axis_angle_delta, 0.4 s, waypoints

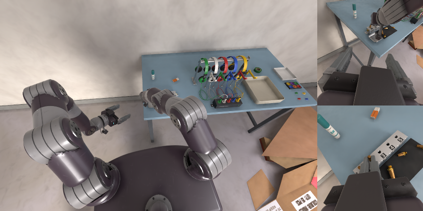R 622 -120 58, 59 -47 -66, -64 -77 -1, 8. L 444 138 149, 56 -69 -45, -79 -62 -3, 94. Camera 11 -11 844, 53 -10 -84, -18 -98 0

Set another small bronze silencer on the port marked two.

right position: 0.0 0.1 -0.8; rotation: -0.16 -0.16 0.97 0.1; gripper: 0.5
left position: 0.0 0.0 0.0; rotation: 0.95 0.27 -0.15 0.1
